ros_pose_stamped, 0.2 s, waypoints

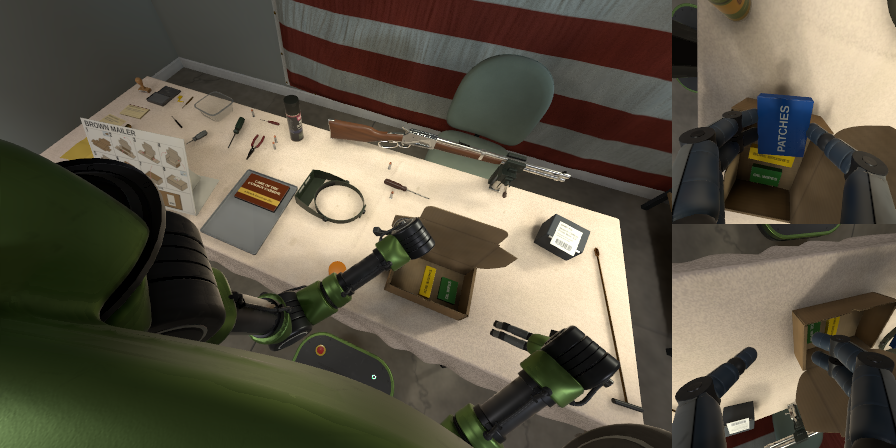R 346 -343 914, 29 25 -92, 0 96 26, 60, tips 0 -39 145, 12 38 147, -12 38 146. L 468 -5 872, -4 3 -100, 98 17 -4, 48, tips 0 32 144, 12 -33 146, -12 -33 146. Base. Head 24 60. Camera 93 26 1627, 46 20 -87, 41 -91 0
right_pose: {position: {x: 0.3459, y: -0.3432, z: 0.9138}, orientation: {x: 0.019, y: 0.980, z: 0.132, w: 0.147}}
right_gripper: {position: 0.0598}
right_thumb: {thumb_x: 0.0000, thumb_y: -0.0387, thumb_z: 0.1453}
right_index: {index_x: 0.0115, index_y: 0.0382, index_z: 0.1466}
right_middle: {middle_x: -0.0115, middle_y: 0.0381, middle_z: 0.1464}
left_pose: {position: {x: 0.4676, y: -0.0048, z: 0.8724}, orientation: {x: -0.643, y: -0.765, z: 0.001, w: 0.026}}
left_gripper: {position: 0.0477}
left_thumb: {thumb_x: 0.0000, thumb_y: 0.0316, thumb_z: 0.1442}
left_index: {index_x: 0.0115, index_y: -0.0333, index_z: 0.1463}
left_middle: {middle_x: -0.0115, middle_y: -0.0330, middle_z: 0.1463}
base: {forward: 0.0000, left: 0.0000, turn_left: 0.000}
head: {pan: 0.420, tilt: 1.048}

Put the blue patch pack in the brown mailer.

right_pose: {position: {x: 0.3459, y: -0.3431, z: 0.9137}, orientation: {x: 0.018, y: 0.980, z: 0.132, w: 0.147}}
right_gripper: {position: 0.0599}
right_thumb: {thumb_x: 0.0000, thumb_y: -0.0390, thumb_z: 0.1451}
right_index: {index_x: 0.0115, index_y: 0.0385, index_z: 0.1465}
right_middle: {middle_x: -0.0115, middle_y: 0.0377, middle_z: 0.1464}
left_pose: {position: {x: 0.4687, y: -0.0690, z: 0.8451}, orientation: {x: -0.693, y: -0.721, z: 0.002, w: 0.001}}
left_gripper: {position: 0.0327}
left_thumb: {thumb_x: 0.0000, thumb_y: 0.0051, thumb_z: 0.1355}
left_index: {index_x: 0.0115, index_y: -0.0100, index_z: 0.1403}
left_middle: {middle_x: -0.0115, middle_y: -0.0092, middle_z: 0.1403}
base: {forward: 0.0000, left: 0.0001, turn_left: 0.000}
head: {pan: 0.417, tilt: 1.048}
